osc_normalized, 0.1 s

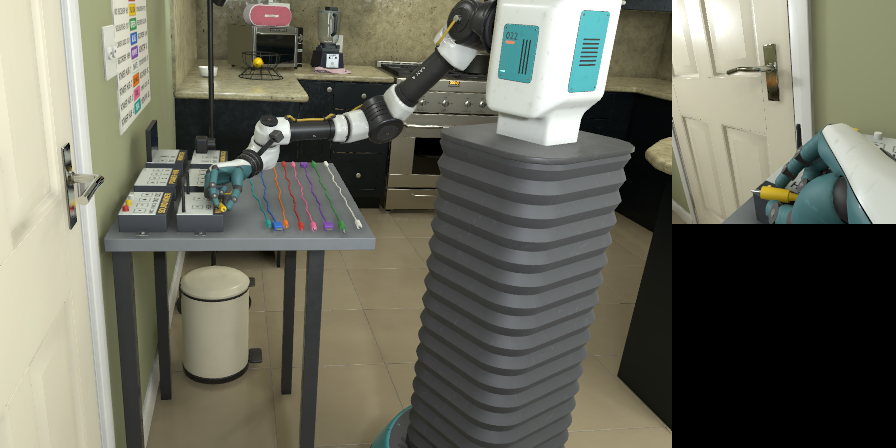R 551 -362 905, 39 68 -62, 91 -17 38, 4, tips 15 33 124, 16 61 126, 7 43 74, -10 40 65, -22 39 60. Base. Camera 1088 828 1338, -55 -76 -34, -82 56 6

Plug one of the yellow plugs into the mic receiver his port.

[0.004, 0.000, -0.006, 0.000, 0.000, 0.000, 0.91, 0.000, 0.000, 0.000, 0.000, 0.000, 0.000, 0.000, 0.000, 0.000, 0.000, 0.000, 0.000, 0.000, 0.000, 0.000, 0.000, 0.000, 0.000]
